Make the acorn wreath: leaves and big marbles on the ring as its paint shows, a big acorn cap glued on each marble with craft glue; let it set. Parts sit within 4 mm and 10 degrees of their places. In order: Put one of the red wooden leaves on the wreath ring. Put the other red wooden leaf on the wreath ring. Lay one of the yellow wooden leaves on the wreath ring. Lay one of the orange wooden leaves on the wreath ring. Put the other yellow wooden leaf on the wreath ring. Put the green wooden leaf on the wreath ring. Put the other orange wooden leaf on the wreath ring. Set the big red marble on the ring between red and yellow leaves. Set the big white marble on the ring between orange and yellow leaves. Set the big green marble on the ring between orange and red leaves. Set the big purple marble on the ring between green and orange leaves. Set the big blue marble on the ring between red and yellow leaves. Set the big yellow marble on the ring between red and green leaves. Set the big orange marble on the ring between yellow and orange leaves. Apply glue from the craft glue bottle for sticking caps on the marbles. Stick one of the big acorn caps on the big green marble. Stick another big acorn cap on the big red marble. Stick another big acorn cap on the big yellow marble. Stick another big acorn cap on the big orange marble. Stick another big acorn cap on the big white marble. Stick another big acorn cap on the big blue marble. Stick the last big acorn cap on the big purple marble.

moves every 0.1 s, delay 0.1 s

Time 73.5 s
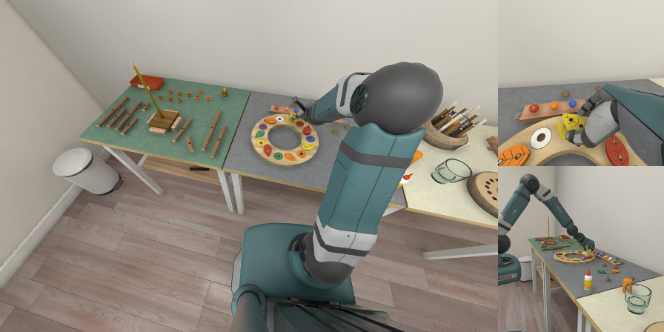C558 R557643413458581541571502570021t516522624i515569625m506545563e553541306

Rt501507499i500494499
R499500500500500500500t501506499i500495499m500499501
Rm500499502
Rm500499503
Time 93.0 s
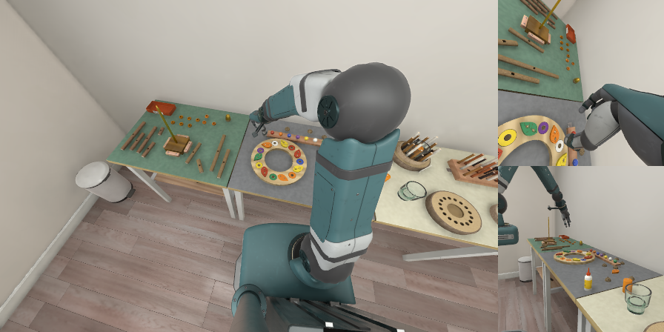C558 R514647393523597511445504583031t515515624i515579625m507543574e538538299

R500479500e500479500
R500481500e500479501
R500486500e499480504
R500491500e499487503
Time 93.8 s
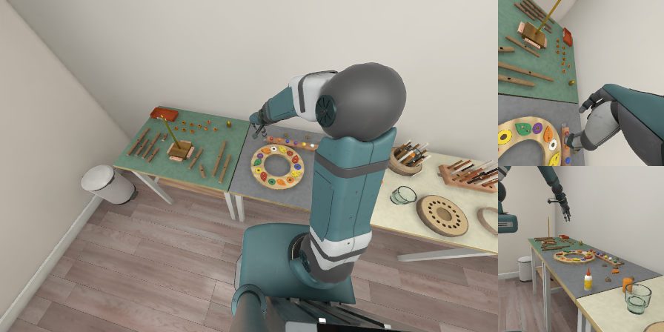C558 R515649393523597511445504583031t515515624i515579625m507543574e538538300

R519508498498506501500
R532515497497510502500
R542519496496513502500
R550522495495515502500
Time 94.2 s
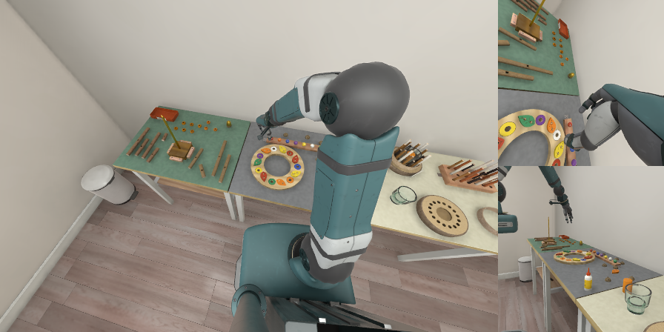C558 R524653392522597506453505588031t515515624i515579625m507543574e540539301

R553524495495516502500t500498500i500502500
R555525494495517502500
R555524494495517503500
R556524494495517503500
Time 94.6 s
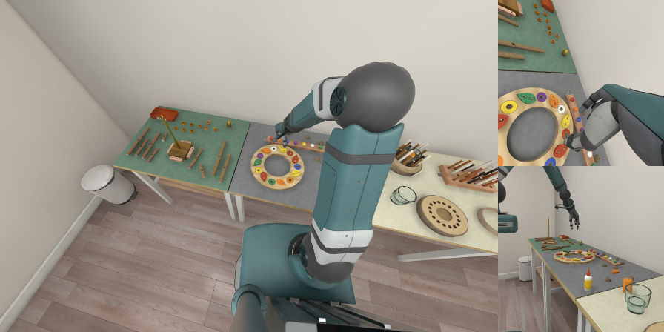C558 R544663389518598494475511596033t515514624i515580625m507543574e546541306

R556524494496517503500
R556525494496517503500
R556525494496517503500
R557525493496518503500
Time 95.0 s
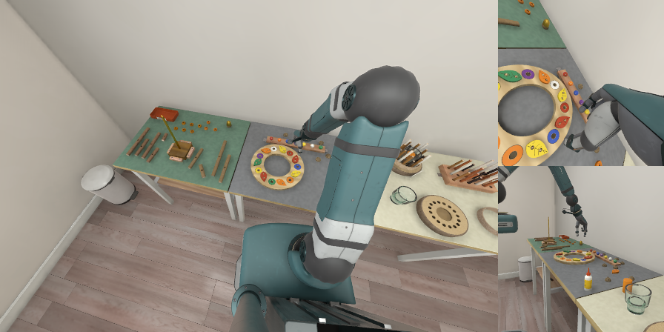C558 R566673386511598484498517599034t515513624i515580625m507543574e554546313

R556524493496517503500
R556524493496517503500
R556525493496517503500
R556525493497517504500
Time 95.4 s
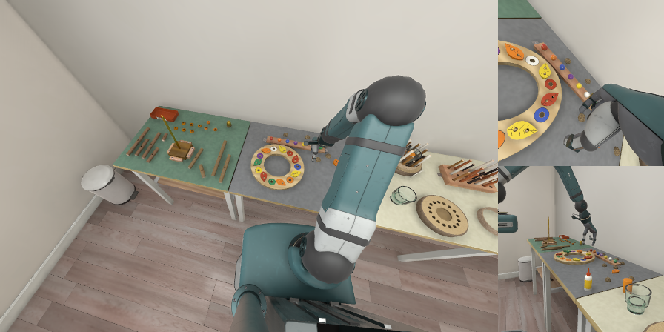C558 R588684383501597476522523595034t515513624i515580625m507543574e566553319

R556524493497517504500
R555524492497516504500
R555525492497516503500
R551524493498515503500
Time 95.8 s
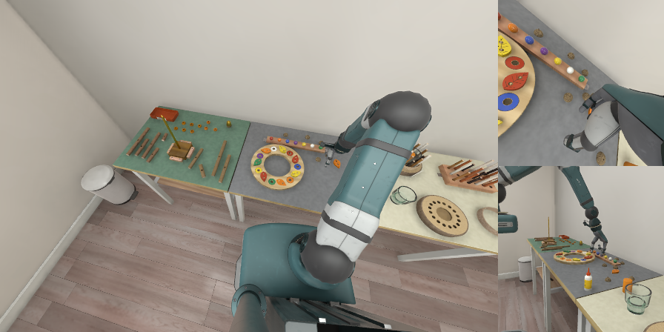C558 R610694380489595472542530586034t515513624i515580625m507543574e579563322

R544523493498513503500
R532518495499509502500
R519513497499505501500
R509507498
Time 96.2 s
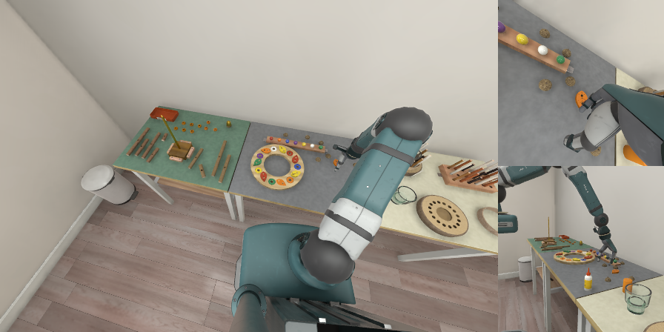C558 R625703378480594472555534577034t515513624i515580625m507543574e590574324

hold
hold
hold
R501507500
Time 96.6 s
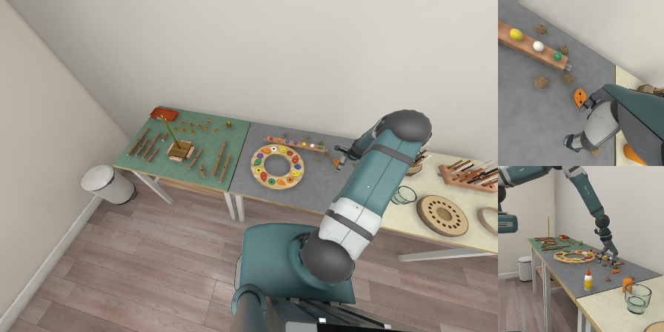C558 R626704378480594472555534576034t515513624i515580625m507543574e592576324

R501514500
R501518501
R502517501
R507511503501501500500
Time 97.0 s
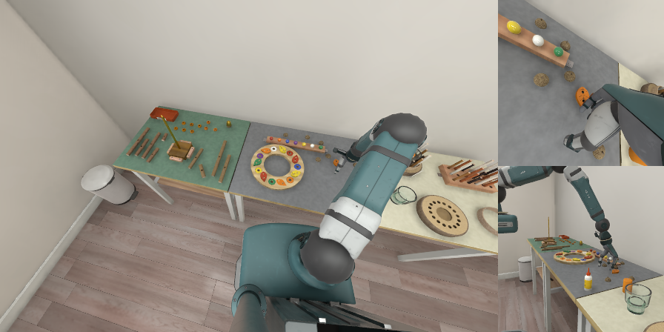C558 R627710378480594472555534576034t515513624i515580625m507543574e593579325

R513505504501502500500
R514500505
R511499504500501500500
R506492503
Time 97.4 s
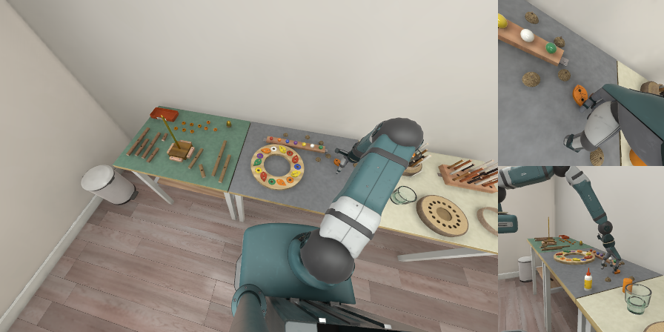C558 R631712380480594473557534575034t515513624i515580625m507543574e595583326

R502485502502502499500
R501485506506505498500
R502491510509509497500
R504496514512511497500
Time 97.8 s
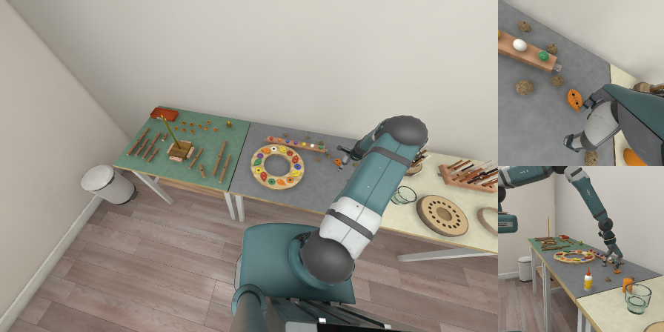C558 R633707382480596479561529574034t515513624i515580625m507543574e595581325

R504498515514512497500
R504498515515512497500
R504499514515511497500
R504500514514510498500
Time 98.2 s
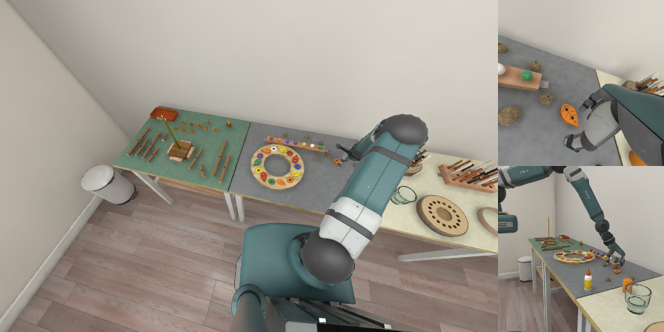C558 R635706389483598501574512566034t515513624i515581625m507543574e594580325

R503502512512509499500
R503504509509506499500
R502505505506504499500
hold
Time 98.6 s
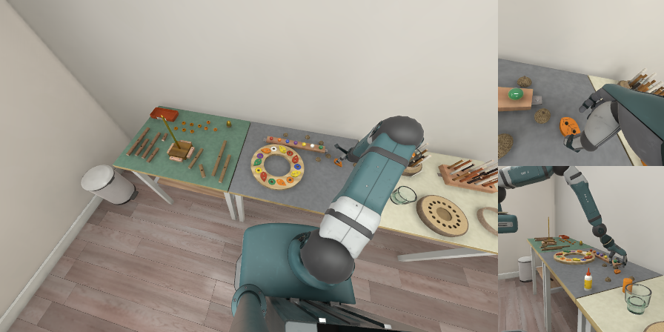C558 R636707394485597518581501559034t515513624i515581625m507543574e594582326

hold
R500500500
hold
R500501500501500500500
R500505500502502501500
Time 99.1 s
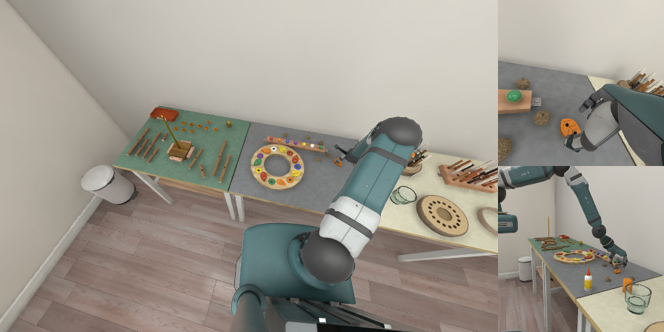C558 R636707395486597520581500558034t515513624i515581625m507543574e594583326

R499509501503503501500
R500512501503503501500
R500514501502503501500t500505500i500495500
R500514500
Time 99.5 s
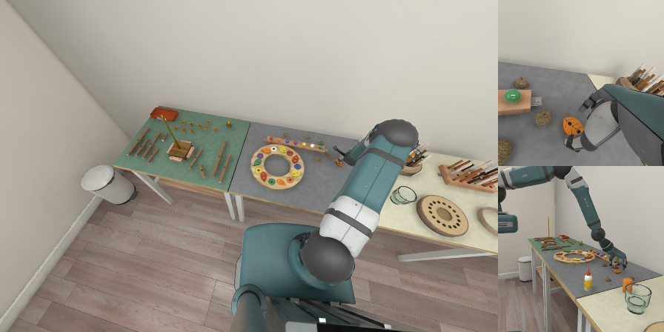C558 R636711395485596524584499555034t515513624i515580625m507543574e595586327

R500511500t500505500
R500506500500500500500t500504500i500496500
Rt500504500i500496500
Ri500496500
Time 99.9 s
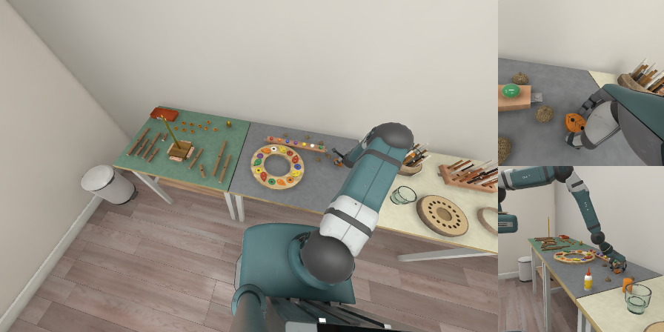C558 R636715395485596525584499554026t515518624i515574625m507543574e596589328

Rt500505500i500496501
Rt500505500
Rt500505500i500496500
Rt500503499i500497499
Rt500506498i501493498m500500498
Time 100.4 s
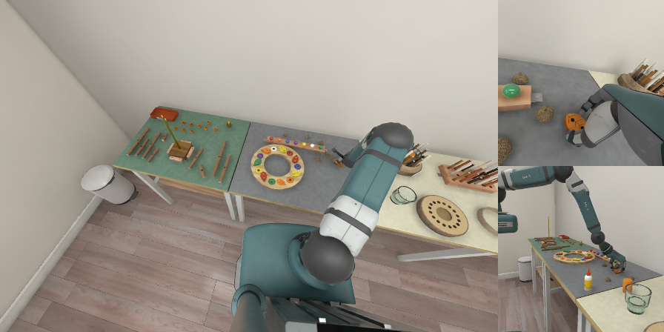C558 R636715395485596525584500554022t516521625i515571626m507543574e596589328

Rt500511498i501490498m500500497
Ri501490498m500500497
R500499500t500511498m500500497
Rt500511498m500500497
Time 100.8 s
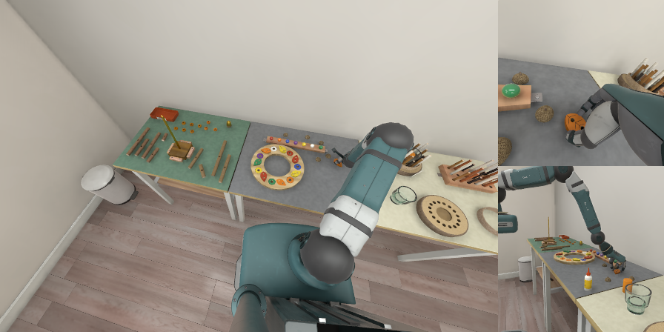C558 R636715395485596525584500554020t516521624i516569625m507543572e596590328

R500499500t500510498i500492498m500500497
R500495499t500506499i500495499m500500497
R499491499t500505499i500496499m500500497
R492485497500499500500m500501498
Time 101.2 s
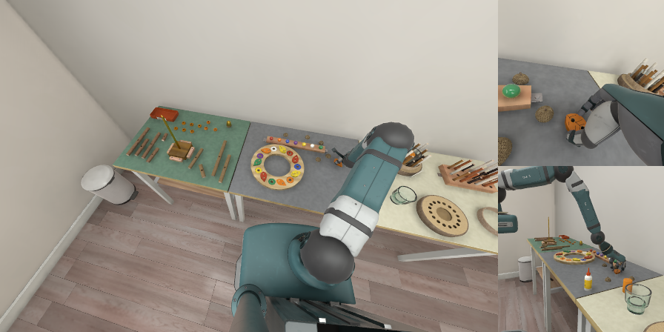C558 R636714395485596525584499554020t515522624i515570625m507543568e595589328

R482482493500498500500
R469482488500496500500
R458487484500495500500
R451492482500494500500t501506499i501494499
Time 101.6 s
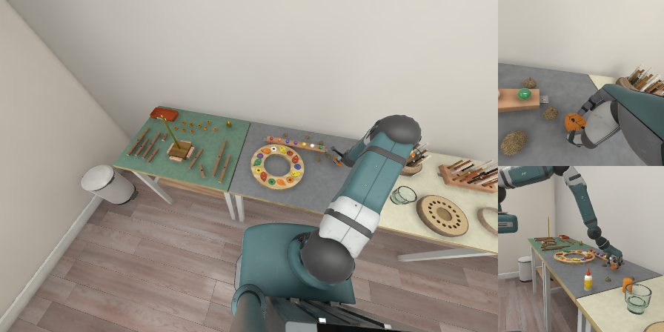C558 R629707392484596524583499556021t515521624i515570625m507544566e592580326

R448496481500493500500t501507499i501493499
R446497481499493500500t501508499i501492499m500500499
R447498481499492501500t500509498i501491498m500500498
R447499481499492501500t501510498i502490498
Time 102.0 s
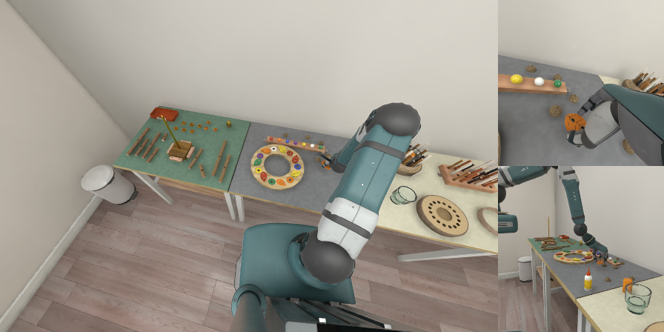C558 R609705384483596523577499564021t515521624i515570625m507544566e584572327

R447499481500491500500t501511498m500501498
R446499481500491500500i501490498
R446499481500490500500
R446499481500489501500
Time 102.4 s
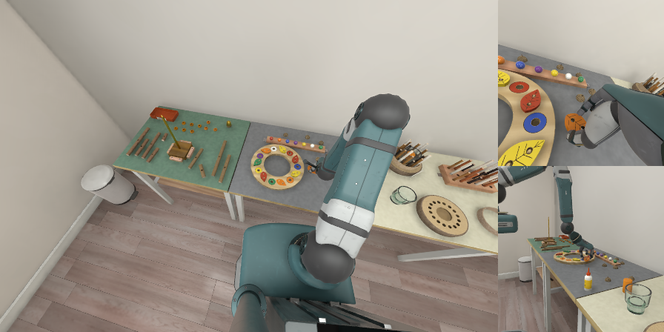C558 R587704375480596520568499573021t515522624i516570625m507545563e575568328

R446498482500489501500
R446498481500488501500
R447499481500487500500
R451500483499488500500
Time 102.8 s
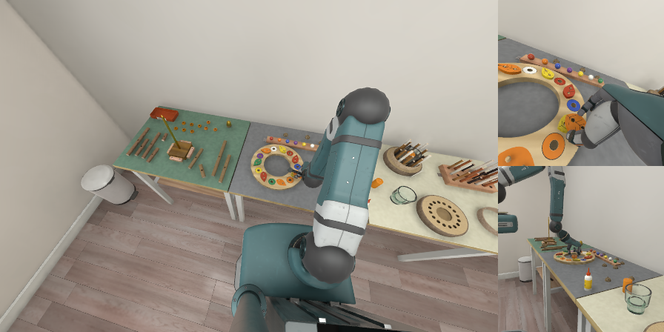C558 R566704367477596517556499583021t515522624i515570625m507545563e564566331

R457502485499489501500
R467503489500492501500
R478505493500494500500t501509499i502491498
R489503498t500505499i501494499
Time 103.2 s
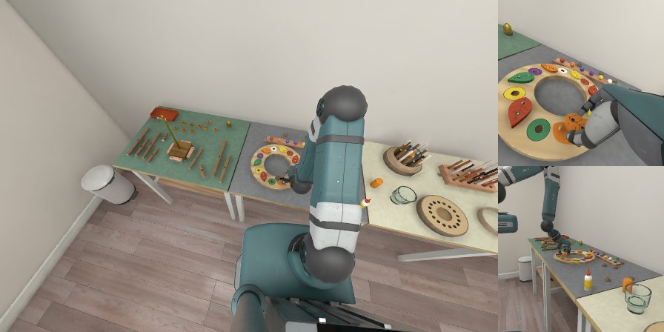C558 R549704361475596513543499590021t515522624i515570625m507545563e554567333

Rt500504499i500495499m500499501
R499500500500500501500i500496499m500499502
Rm500499503
hold
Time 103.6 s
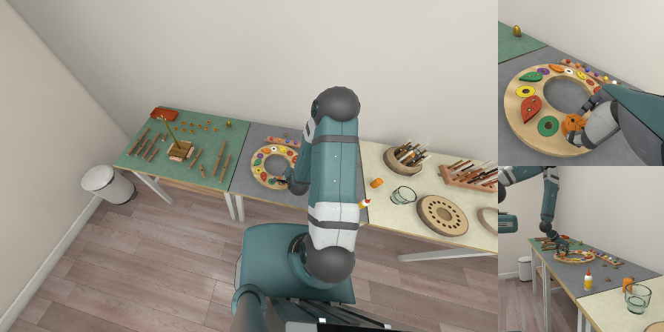C558 R546705360474596512540499591022t515521624i515570625m507545564e552568334

R500502500501501501500
R500503500502501501500
R500504500503501501500
R499505500503501501500
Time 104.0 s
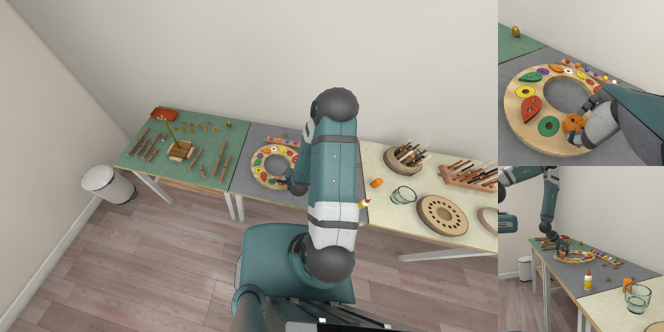C558 R546706360474596514541498591021t515521624i515570625m507544566e552569334

R499505500502501501500
R500505500
R500505500
R500505499
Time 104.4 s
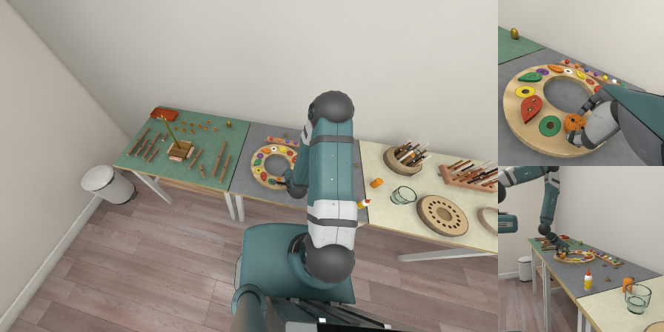C558 R546708360473595517542496590021t515521624i515570625m507544566e552573336

R500504499
hold
hold
hold
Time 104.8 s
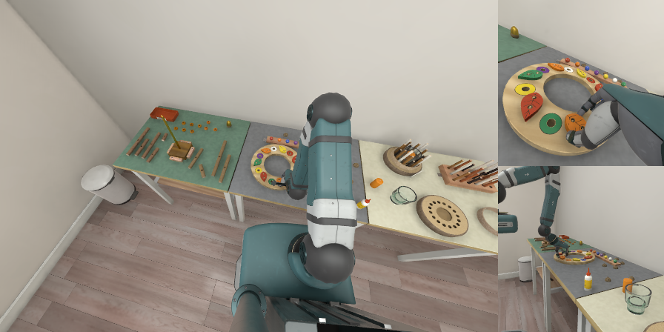C558 R546709360473595517542496590021t515521624i515570625m507544566e552574337

R500501500t500503500i500498500
R500502500t500501500i500499500
Rt500498500i500502500
Rt500496500i500504500
Rt500493500i500508500m500500502
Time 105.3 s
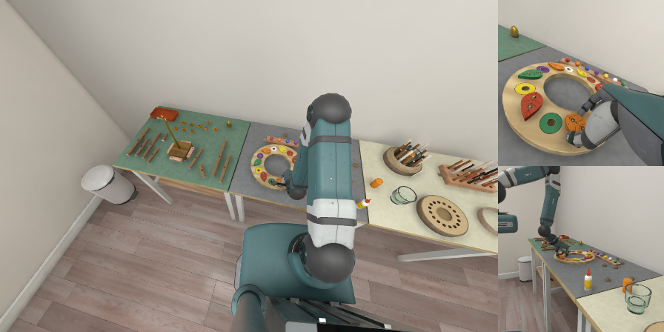C558 R546710360473595517542496590023t515520624i515572625m507544566e552575338

Rt500495500m500499505
Rt500498500i500504500m500500506
Rm499500505
R500499500
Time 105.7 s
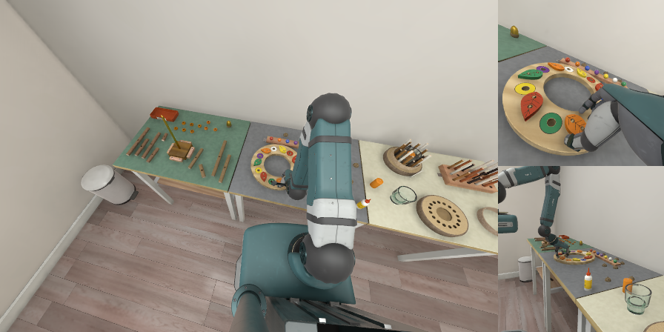C558 R546710360473595517542496590032t515515624i515578625m507544571e552575338

R500494500m500500502
R500488500
R500482500m500500501
R500480500
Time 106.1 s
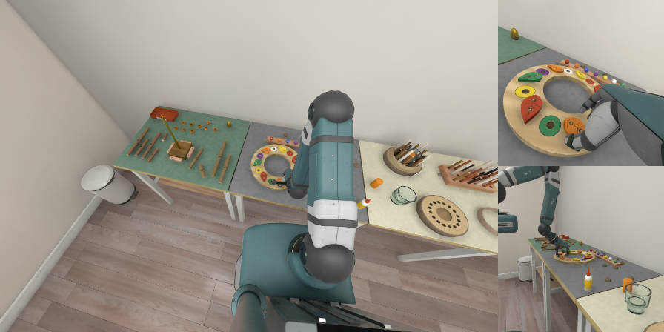C558 R546706360473595517542496590031t515515624i515578625m506544574e552572336

R500482500
R500487500
R500494500
hold
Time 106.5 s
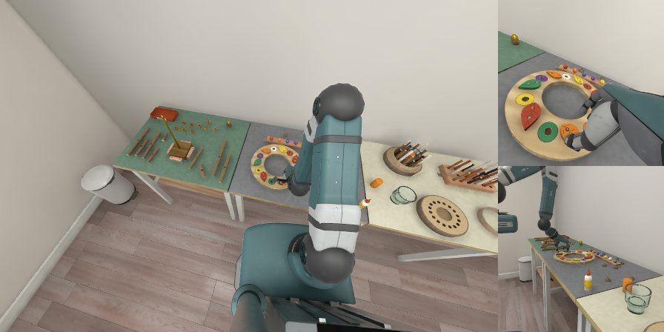C558 R546700360473595517542496590031t515515624i515578625m506544574e551565332

R500500500
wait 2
Rt500497501i501504501m500500504
Rt500489501i503512501m499504522
Rt500480500i506521500m499526543
Rt501478499i506521499m500552545
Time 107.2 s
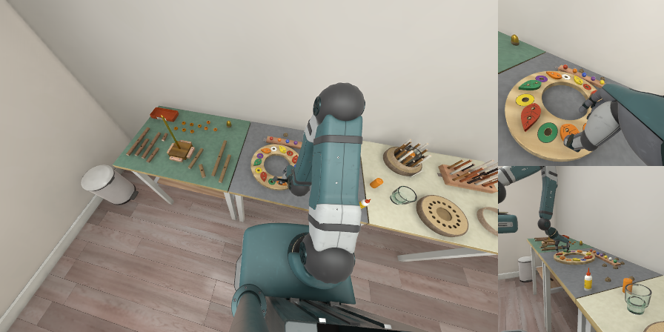C558 R546700360473595517542496590037t515511625i516583626m506543581e551564331

Rt501483498i506513499m501553528
Ri504507498m501538508
Rm501519500
hold
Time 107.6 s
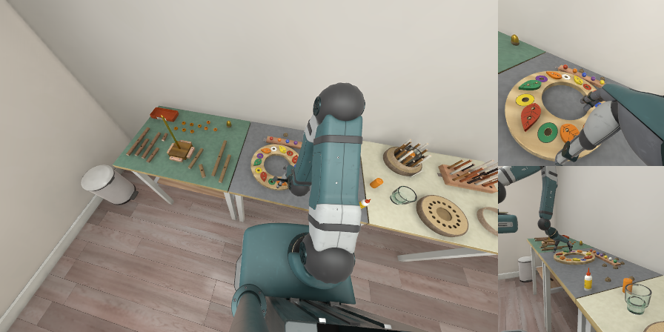C558 R546700360473595517542496590096t516489623i523603625m506598626e551564331

R500500501
R499500508500499499500
R498500518499497498500
R497500530498494496500
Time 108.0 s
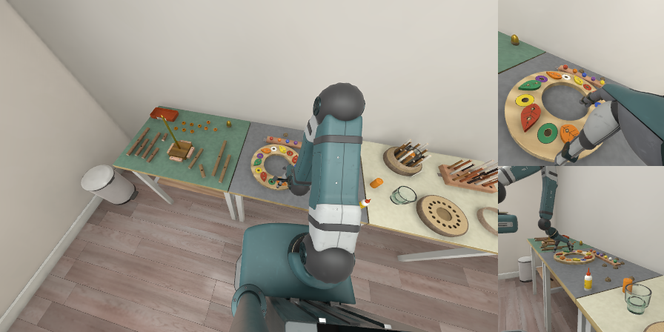C558 R545700361473595516542496591096t516488623i524601626m506606625e551564331

R496500540498493495500
R495500547499492495500
R495500551499491494500t500505501i500497500m500494500
R495500552498491494500t500511501i500491500m500488500
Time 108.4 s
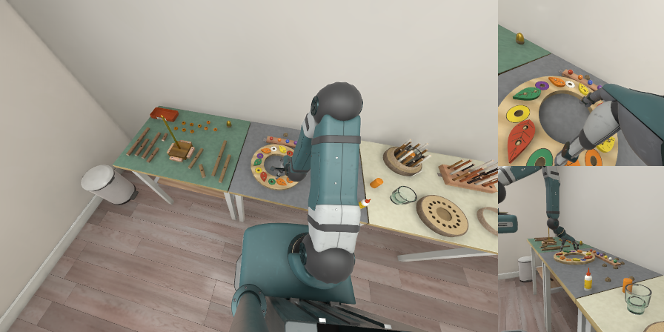C558 R544700376478597512533496594096t516488623i524601626m506606625e549564331

R494500553498491494500t499515501m500488500
R494500553499491494500t499513500m500488500
R494501552499491494500t500511500i500494499m500488500
R495500552499491494500t500512500i500491499m500488500
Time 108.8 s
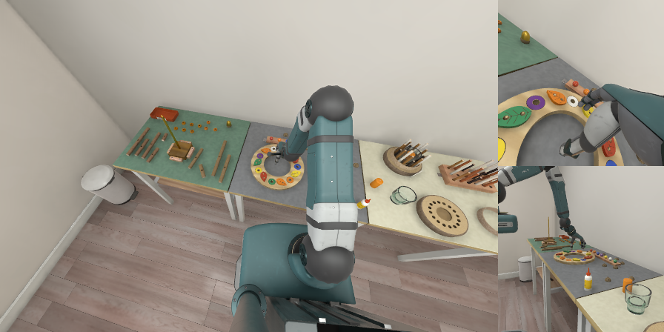C558 R542701398485599506520497598075t515503625i523592626m506593625e547568334

R495500552499492494500t500513500i500490500m500488500
R495501553499492494500t500511500i500489500m500488500
R494502551499492494500t500503500i500489500m500495500
R495502547499492495500t500502500i500495500m500496500
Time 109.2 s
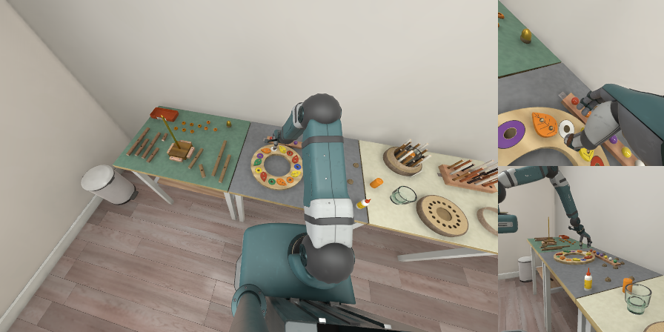C558 R540701419493600502507498600048t515517625i523581626m506578625e546577339

R495502540499494496500t500502500i500496500m500498500
R497504528500496497500i500499500m500497500
R498505517501497498500i500498500m500499500
R500503507t500504499i500497499m500498499
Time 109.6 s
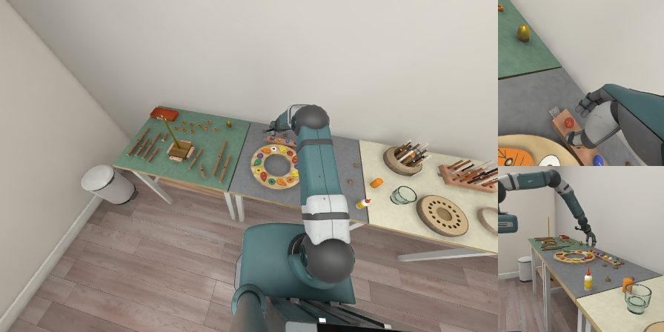C558 R538702436499600500498500600040t515519625i523574626m506574625e545589343

R500501502t500501500i500499500m500501500
Rm500501500
R500500500
R500501500
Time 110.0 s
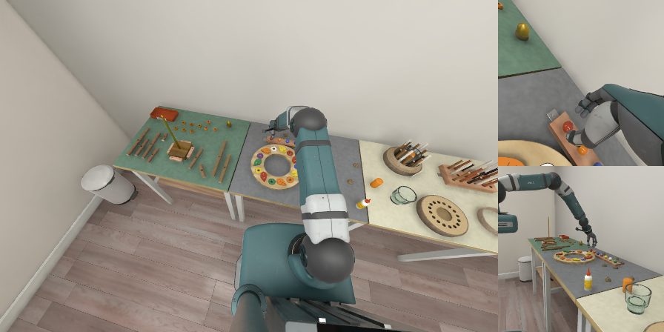C558 R538703438500600501497499600038t515521624i523573626m506573625e545591344

R500505500
R500511500t500505500i500495500m500495500
R500513500
R500513500t500505500i500494500m500495500
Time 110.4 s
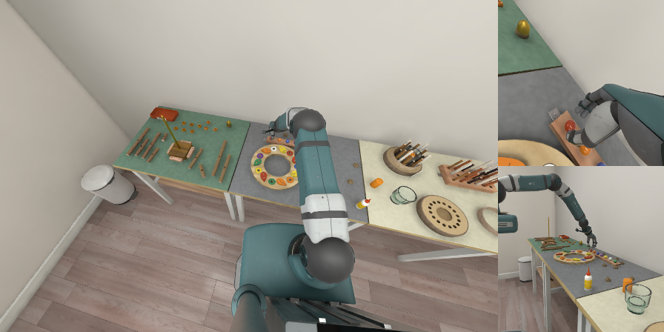C558 R538706438500600501497499600033t515523625i523571626m506571625e545593345

R500511500t500505500i500494500m500495500
R500509500500500500500t500504500i500494500m500495500
R500506500t500505500i500494500m500495500
Rt500500499i500494500m500495500
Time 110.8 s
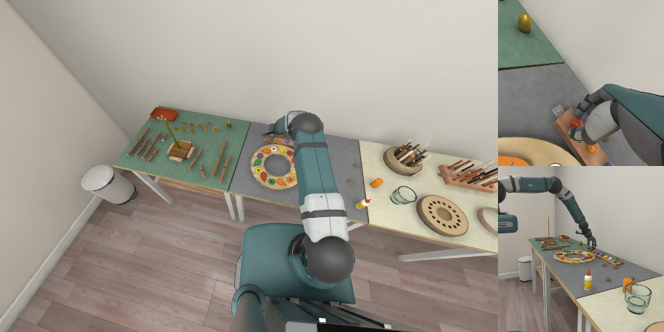C558 R538711438500600500497500600022t515528625i524563626m506565625e545596346

Rt500499500i500499500m500495500
Rt500503499i500498499m500500499
Rt501508499i500497499m500499499
Rt501512497i499495498m500498498
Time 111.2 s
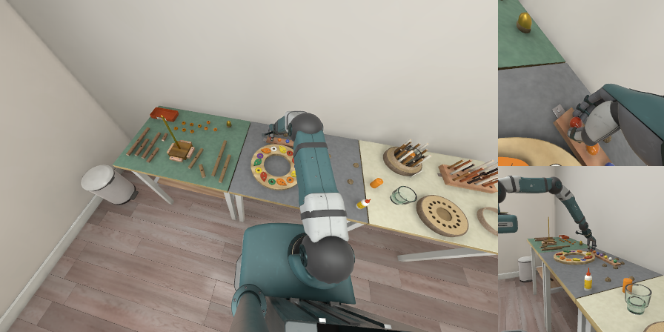C558 R538711438500600500497500600020t515527624i524561626m506563625e545597346

Rt501509498m500497499
hold
R500499500
R501492499
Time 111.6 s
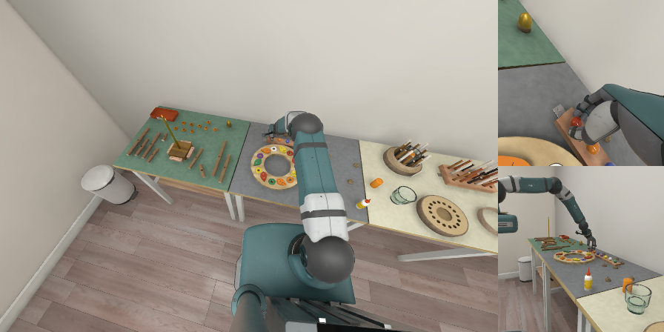C558 R538711438500600500497500600019t515529624i524561625m506563625e545597346

R504485497500501501500t500509498
R512481488500505502500m500496499
R521482478500509504500
R530486468500512505500t501509498i499494499
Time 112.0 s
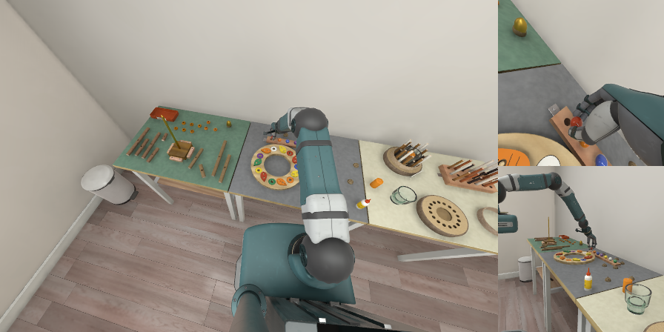C558 R541705434498600501501499600018t515529624i524561625m506563625e546591344

R535492463500515506500t501510497
R538498461501516507500t502511497i499494498m500495498
R538502462501516507500
R534507465501515506500
